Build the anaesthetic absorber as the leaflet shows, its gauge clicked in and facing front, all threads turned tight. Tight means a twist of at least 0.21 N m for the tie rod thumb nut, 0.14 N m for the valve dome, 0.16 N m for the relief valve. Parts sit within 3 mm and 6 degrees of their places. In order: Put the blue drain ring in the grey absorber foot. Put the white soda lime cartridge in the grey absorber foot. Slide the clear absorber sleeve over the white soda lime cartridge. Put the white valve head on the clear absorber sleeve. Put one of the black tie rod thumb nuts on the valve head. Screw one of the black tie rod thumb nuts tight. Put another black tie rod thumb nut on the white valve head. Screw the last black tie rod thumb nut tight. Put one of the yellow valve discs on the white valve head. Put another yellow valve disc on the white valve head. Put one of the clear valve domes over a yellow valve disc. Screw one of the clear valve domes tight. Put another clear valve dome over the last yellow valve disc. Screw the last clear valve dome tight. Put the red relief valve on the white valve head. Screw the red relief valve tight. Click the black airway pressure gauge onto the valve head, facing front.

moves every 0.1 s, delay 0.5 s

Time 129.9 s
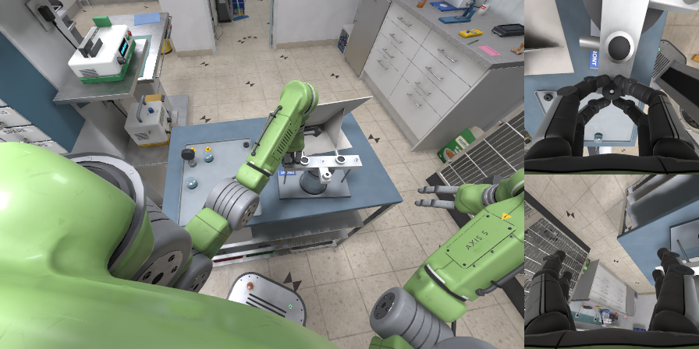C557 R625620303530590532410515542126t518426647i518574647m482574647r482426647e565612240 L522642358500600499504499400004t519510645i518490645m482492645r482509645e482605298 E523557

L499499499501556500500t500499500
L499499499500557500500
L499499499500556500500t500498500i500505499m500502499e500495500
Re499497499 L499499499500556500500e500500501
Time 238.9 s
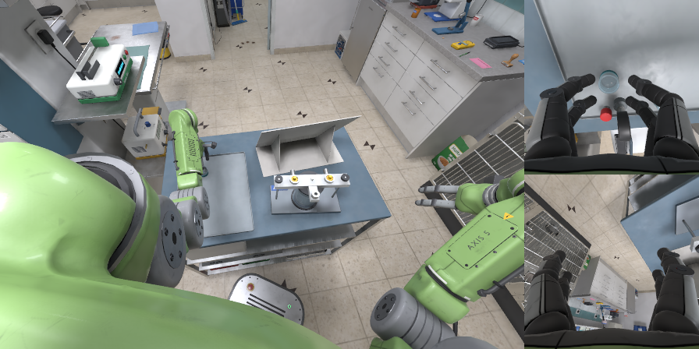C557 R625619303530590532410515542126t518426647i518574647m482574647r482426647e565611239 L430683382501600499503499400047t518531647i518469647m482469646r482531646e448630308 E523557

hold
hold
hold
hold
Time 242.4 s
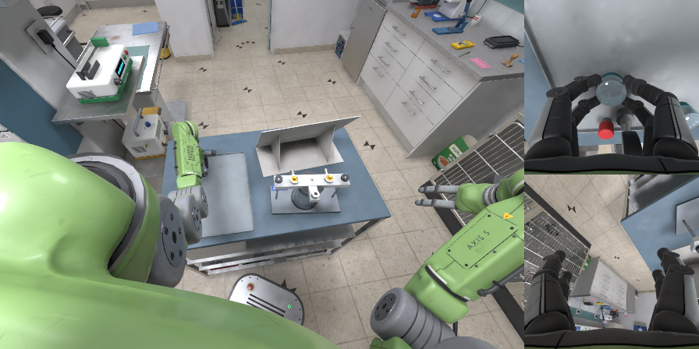C557 R625619303530590532410515542126t518426647i518574647m482574647r482426647e565611240 L428696383500600500504500400028t518522646i518478646m482478646r482522646e447630308 E523557

Li500517494
Lm500515495
hold
hold
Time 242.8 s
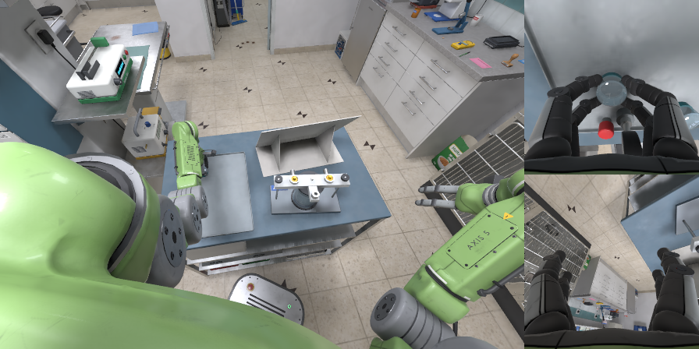C557 R625619303530590532410515542126t518426647i518574647m482574647r482426647e565611240 L428696383500600500504500400025t518520646i518480645m482479645r482521646e447630308 E523557

L509490496
L519482494
L531475491500501500500
L542471488500503500500
L550470486500503500500
L554469485500503500500
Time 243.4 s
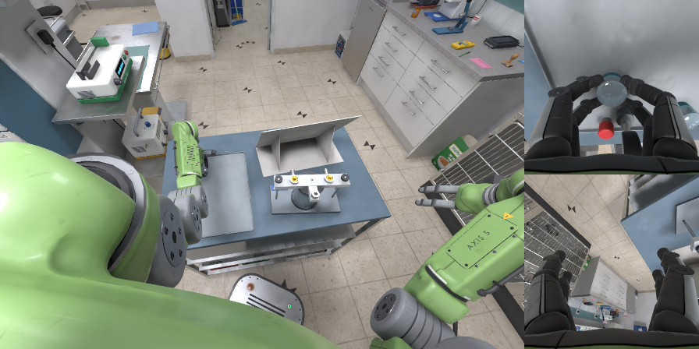C557 R625619303530590532410515542126t518426647i518574647m482574647r482426647e565611240 L428696383500600500504500400023t519520645i518481645m482480645r482520645e447630308 E523557

L555469485499504500500
L555470485499504499500
L556471485499504499500
L556472485499505499500
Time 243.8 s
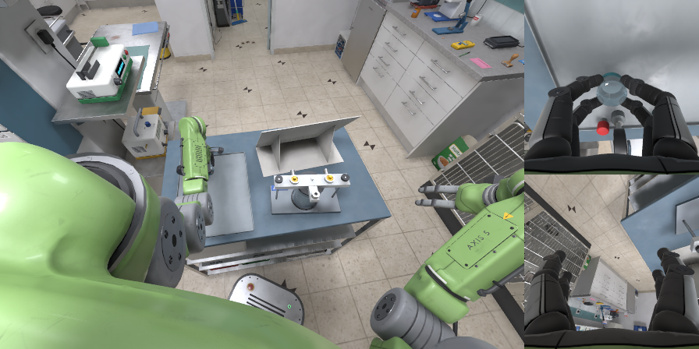C557 R625619303530590532410515542126t518426647i518574647m482574647r482426647e565611239 L439687380500600501503501400023t519520645i518481645m482480645r482520645e452633304 E523557

L556471485499505499500
L556471485499505500500
L556471484499505500500
L556472484500505499500
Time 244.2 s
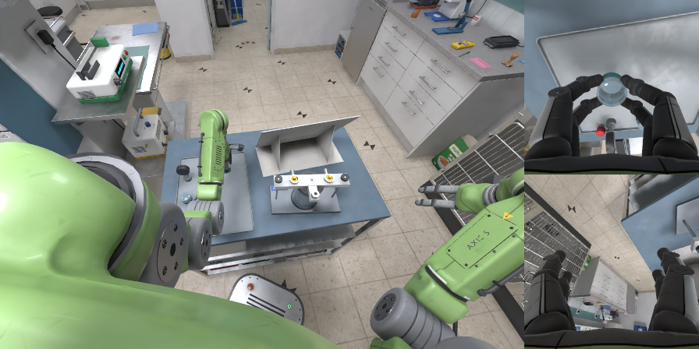C557 R625619303530590532410515542126t518426647i518574647m482574647r482426647e565611240 L462674374499600501497501400023t519520645i518481645m482480645r482520645e460634300 E523557

L556472485500505499500
L556472485500505499500
L556473485500505499500
L556475485500505499500
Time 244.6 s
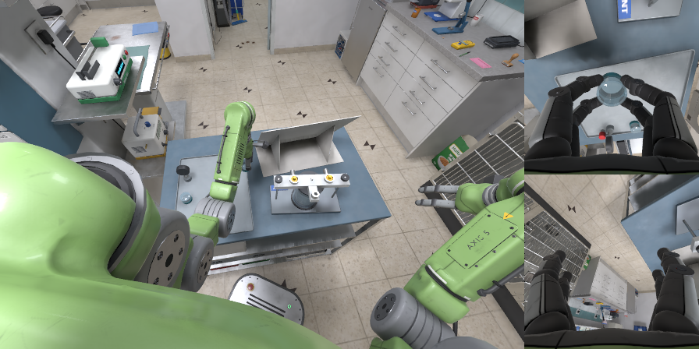C557 R625619303530590532410515542126t518426647i518574647m482574647r482426647e565611239 L485663368499600500491500400023t519520645i518481645m482480645r482520645e468628298 E523557

L557477485500505499500
L558479484500504499500
L558482483500504499500
L557487484500504499500
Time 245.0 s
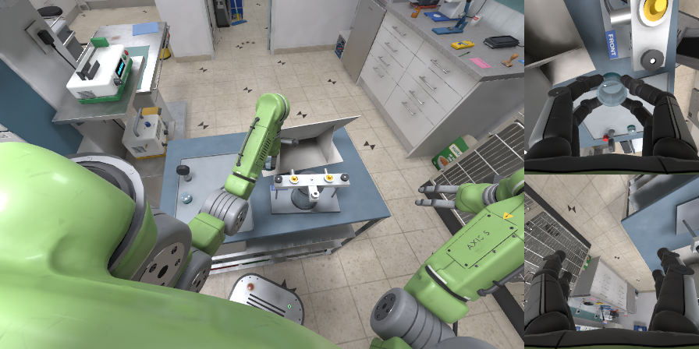C557 R625619303530590532410515542126t518426647i518574647m482574647r482426647e565611240 L509651362499600500483500401023t519520645i518481645m482480645r482520645e476617298 E523557

L553495486500503499500
L546504488500502499500
L533514490500502499500
L520520493
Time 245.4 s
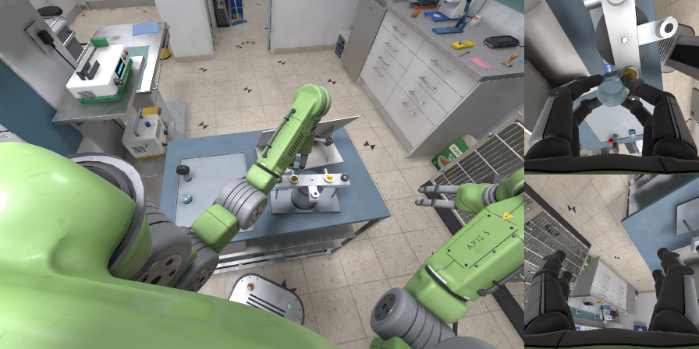C557 R625619303530590532410515542126t518426647i518574647m482574647r482426647e564611240 L533642356499600500477500403023t519520645i518481645m482480645r482520645e488607300 E523557

L509520497
L502515499
hold
L498502499
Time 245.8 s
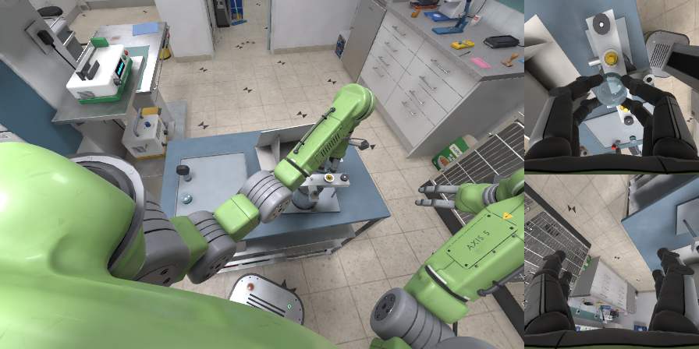C557 R625619303530590532410515542126t518426647i518574647m482574647r482426647e564611240 L556640350499600500472499404023t519520645i518481645m482480645r482520645e502604302 E523557

hold
hold
L498499500
hold
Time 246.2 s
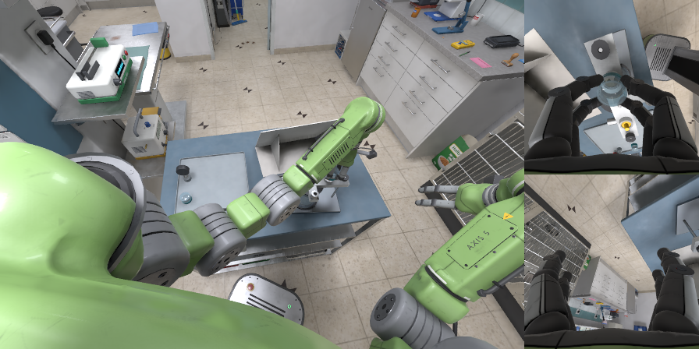C557 R625619303530590532410515542126t518426647i518574647m482574647r482426647e564611240 L562648348499600500471499404023t519520645i518481645m482480645r482520645e506609302 E523557

L497499500
L496499500
L496499500
hold
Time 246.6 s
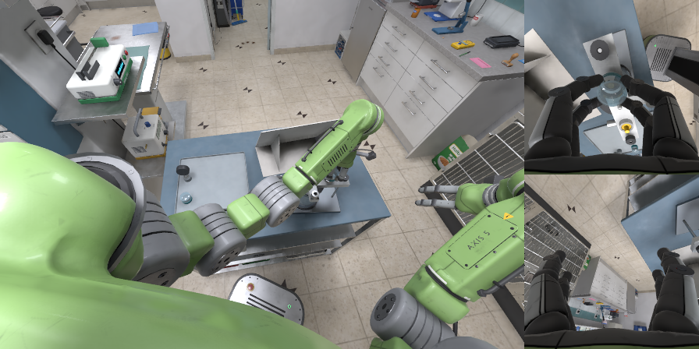C557 R625619303530590532410515542126t518426647i518574647m482574647r482426647e564611240 L562648348500600500471500404023t519520645i518481645m482480645r482520645e506610301 E523557

hold
hold
hold
hold
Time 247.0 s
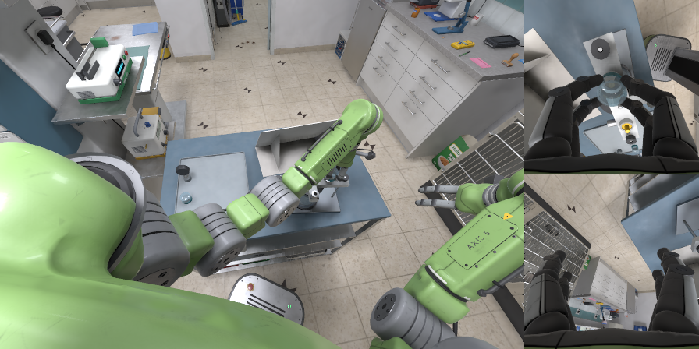C557 R625619303530590532410515542126t518426647i518574647m482574647r482426647e564611240 L562648348500600500471500404023t519520645i518481645m482480645r482520645e505610301 E523557

Li501516495m501516495r501483495
Li501516495m501516495r501483495
Li501517494m501516494r501483494
hold
L499502499
L499503500500501500500i501517494m501516494r501483494
L499504500i501517494m501516494r501483494
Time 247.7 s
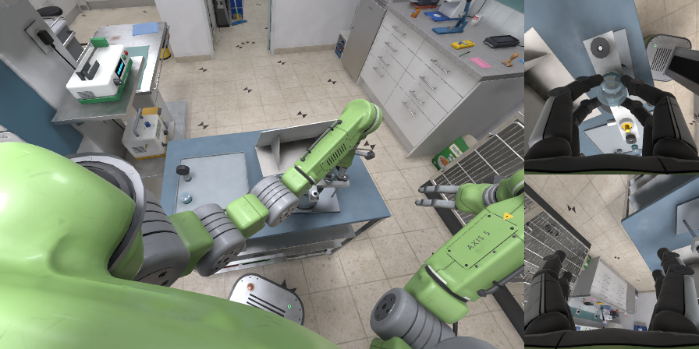C557 R625619303530590532410515542126t518426647i518574647m482574647r482426647e564611240 L562648348500600500471500404023t519520645i518481645m482480645r482520645e505610301 E523557

L499503500i501517494m501516494r501483494
L499503499i501517494m501516494r501483494
L498503499t499489496i501517494m501516494r501483494
L498504499i501517494m501516494r501483494
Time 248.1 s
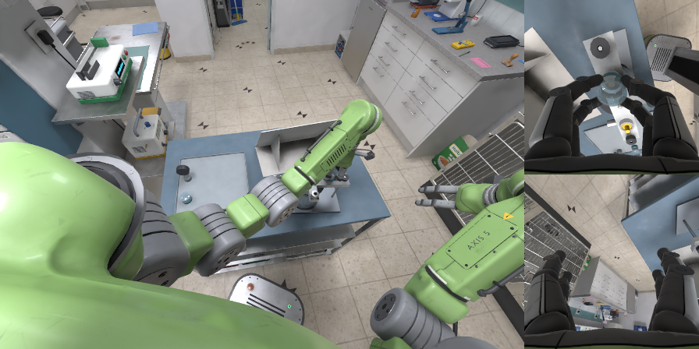C557 R625619303530590532410515542126t518426647i518574647m482574647r482426647e564611240 L562649348500600500471500404023t519520645i518481646m482480645r482520646e505610301 E523557

L498504499i501517494m501516494r501483494
L499504499i501517494m501516494r501483494
L499504499i501517494m501516494r501483494
Li501517494m501516494r501484494
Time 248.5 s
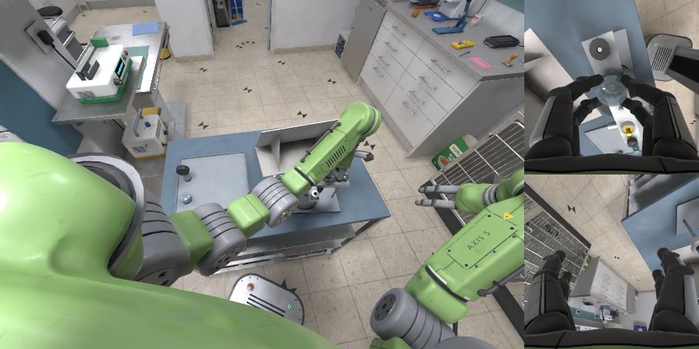C557 R625619303530590532410515542126t518426647i518574647m482574647r482426647e564611240 L562651348500600500471500404023t519520645i518481646m482481645r482520646e505611301 E523557

L498502500i501517494m501515494r501484494
Li501517494m501515494r501484494
Li501517494m501515495r501484495
Li501517494m501515495r501484495
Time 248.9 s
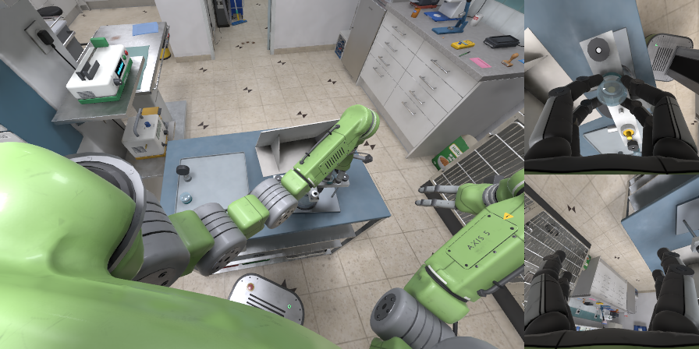C557 R625619303530590532410515542126t518426647i518574647m482574647r482426647e564611240 L562653348500600500471500404023t518520645i518481646m482481645r482520646e505612301 E523557

Li501517494m501515495r501484495
Li501517494m501515495r501484494
Li501517494m501515495r501484494
Li501517494m501515495r501484494
Li501517494m501515495r501484495
L498502499500512500500t499490496i501516494m501514495r501485495
L498502499500533500500i502515494m501513495r502486495
L498502499500549500500i502515495m502513496r502486496
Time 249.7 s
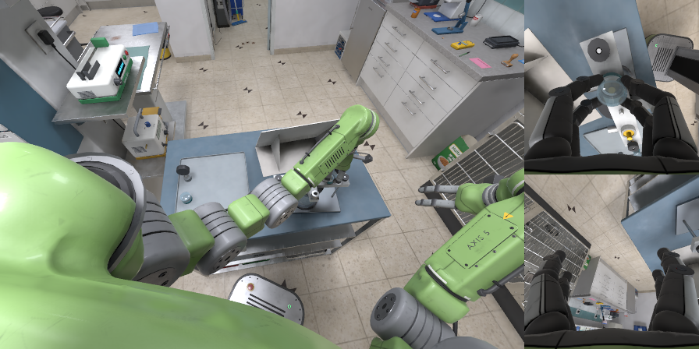C557 R625619304530590532410515542126t518426647i518574647m482574647r482426647e565611240 L562653349500600500471500404023t518520645i518481646m482481645r482520646e505612302 E523557

L498502499500555500500t500491497i502514495m502513496r502486496
L498502499500556500500i502514495m502512496r502486495
L498502499500556500500i502514495m502512496r502487495
L498502499500556500500t499491497i502514495m502512496r502487495
L497502500500556500500i502514495m502512496r502487496
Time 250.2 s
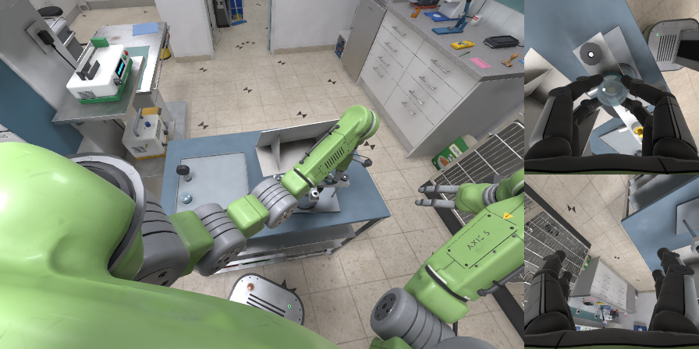C557 R625619303530590532410515542126t518426647i518574647m482574647r482426647e564611240 L562653349500600500444500417023t518520645i518481646m482481645r482520646e505612301 E523557

L497502500500556501500i502514495m502512496r502487496
L498502500500556501500i502514495m502512496r502487496
L498502500500556500500i502514495m502512496r502487496
L497502500500555500500i502514495m502512496r502487496
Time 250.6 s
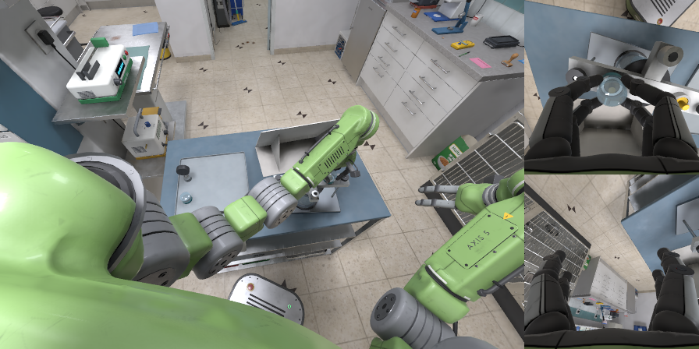C557 R625619303530590532410515542126t518426647i518574647m482574647r482426647e564611240 L562653349500600500402500482023t519520645i518481646m482481645r482520646e504610301 E523557

L498502500500556501500i502514495m502512496r502487496
L498502500500556501500i502514495m502512496r502487496
L498501500500556500500i502514495m502512496r502487496
L498502500500556500500i502514495m502512496r502487496
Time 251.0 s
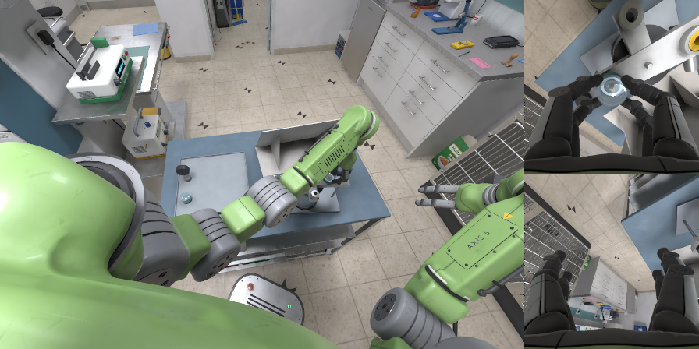C557 R625619304530590532410515542126t518426647i518574647m482574647r482426647e564611240 L562653349500600500419500559024t519520645i518481646m482481645r482520646e504608301 E523557

L498502500500556501500i502514495m502512496r502487496
L498501500500556501500i502514495m502512496r502488496
L498501500500556500500i502514495m502512496r502488496
L498501500500555500500i502514495m502512496r502488496
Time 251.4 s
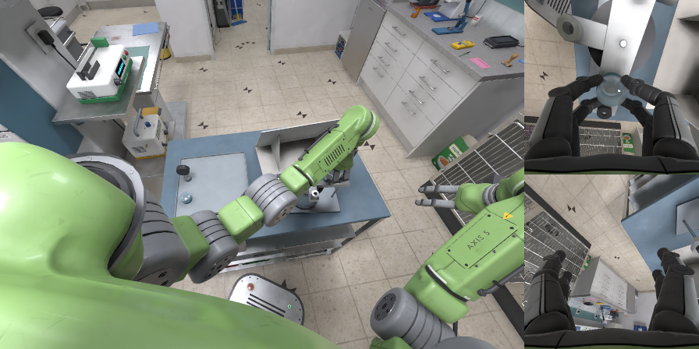C557 R625619304530590532410515542126t518426647i518574647m482574647r482426647e564611240 L562653349500600500485500599024t519520645i518480646m482481645r482520646e503605300 E523557

L498501500500556500500i502514495m502512496r502488496
L498501500500556500500i502514495m502512496r502488496
L498501500500556500500i502514495m502512496r502488496
L498501500500555500500i502514495m502512496r502488496
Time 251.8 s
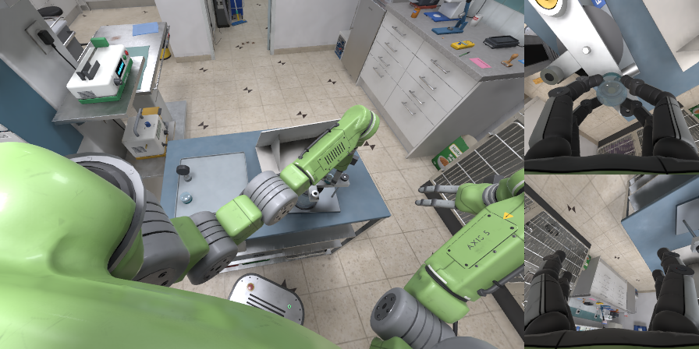C557 R625619304530590532410515542126t518426647i518574647m482574647r482426647e564611240 L562653349500600500561500579024t519520645i518480646m482481645r482520645e503601300 E523557

L498501500500555500500i502514495m502512496r502488496
L498501500500556500500i502514495m502512496r502488496e500497500
L498501500500556500500i502514495m502512496r502488496
L498501500500555500500i502514495m502512496r502487496e500500500
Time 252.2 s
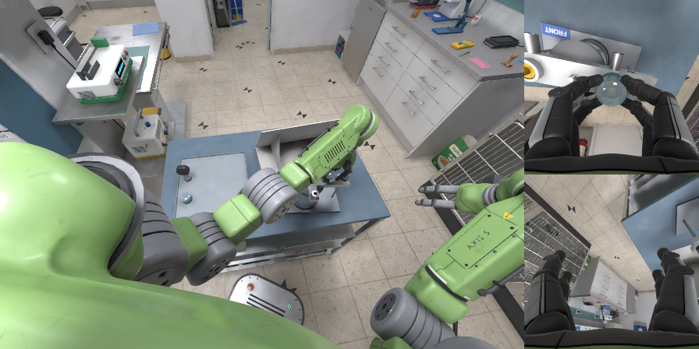C557 R625619303530590532410515542126t518426647i518574647m482574647r482426647e564611240 L562653349500600500599500512024t519520645i518480646m482481645r482520645e503598300 E523557

L498501500500544500500t500496498i501507498m501506498r501494498
L498500499500523500500t500499500i500500501m500501500r500499500
L498499499500508500500t500501500i500499500m500499500r500501500
Lt500501500i500499500m500498500r500501500
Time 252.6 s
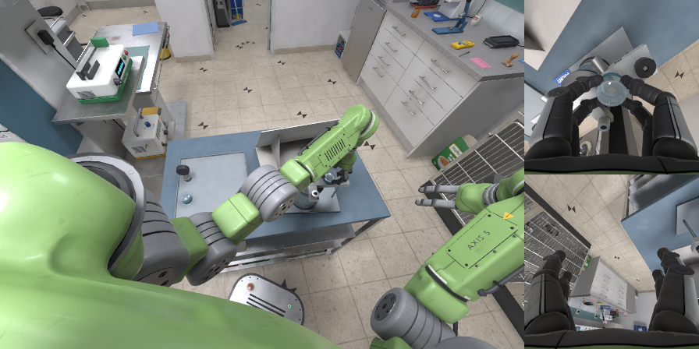C557 R625619303530590532410515542126t518426647i518574647m482574647r482426647e564611240 L562653349500600500578500437024t519520645i518480646m482481645r482520645e503595299 E523557

L498499499500490500500t500502500i500498500m500498500r500502500
L498498499500468500500t500503500i500497500m500497500r500502500
L498498499500452500500t499507500i500492500m500493500r500507500
L499499499501447500500t499507501i500492500m500493501r500507501
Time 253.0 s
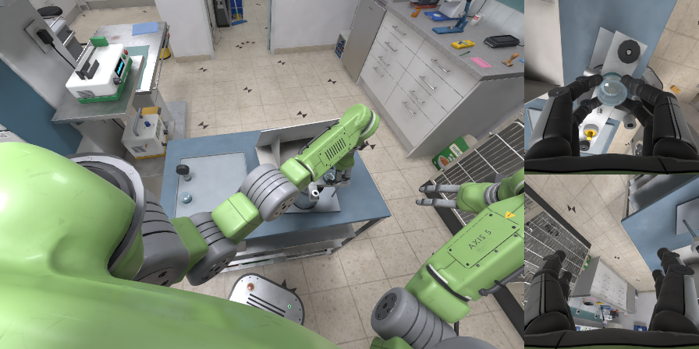C557 R625618303530590532410515542126t518426647i518574647m482574647r482426647e564610240 L562653349500600500538500407026t519521646i518479646m482480645r482521646e502594299 E523557

L499500500501447500500t500504501i500495501
L499499500500447500500
L498499500500446499500
L498499499501446499500
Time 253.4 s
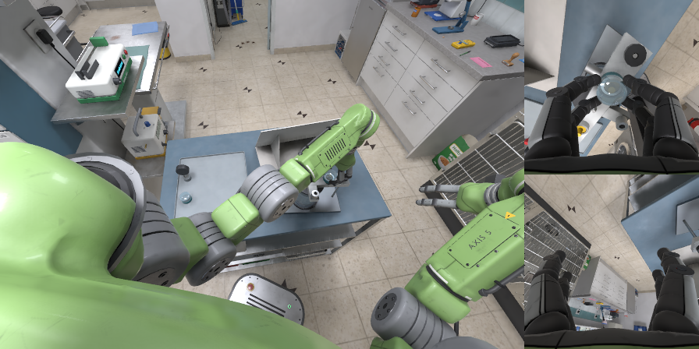C557 R625619303530590532410515542126t518426647i518574647m482574647r482426647e564610240 L562652348500600500562500422032t519524646i518477646m482477646r482523646e502595299 E523557

L498500499500447500500
L499499499500447500500t500501500
L499499499500447500500
L499500499500447500500
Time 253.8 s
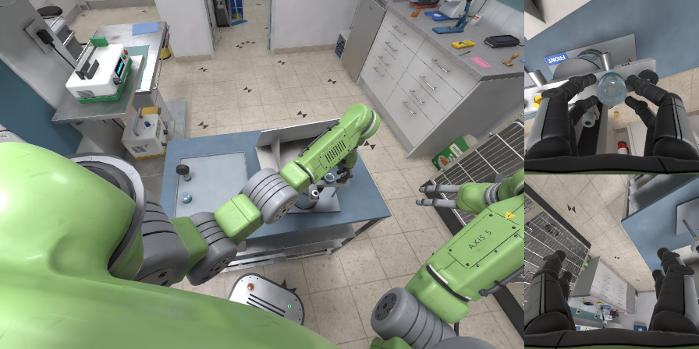C557 R625618303530590532410515542126t518426647i518574647m482574647r482426647e564610240 L562652349500600500599500488043t519529647i518470647m482471646r482529647e503599299 E523557

L499499500500447500500
L498499500500447500500
L498499499500446500500
L498500499500446500500
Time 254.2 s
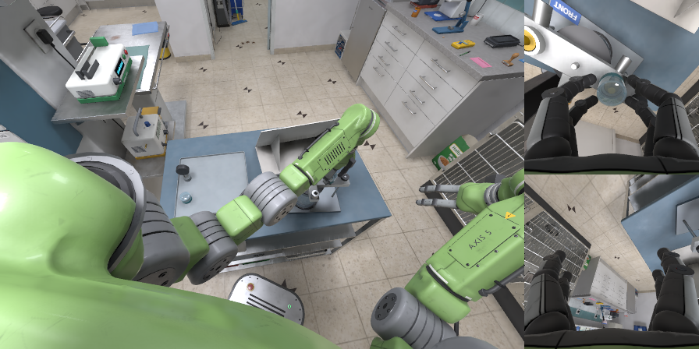C557 R625618303530590532410515542126t518426647i518574647m482574647r482426647e564610240 L562652348500600500579500561043t519529647i518470647m482471646r482530647e503602300 E523557

L499499499500446500500
L499499499500447500500
L498499499500447500500
L498499500501447500500
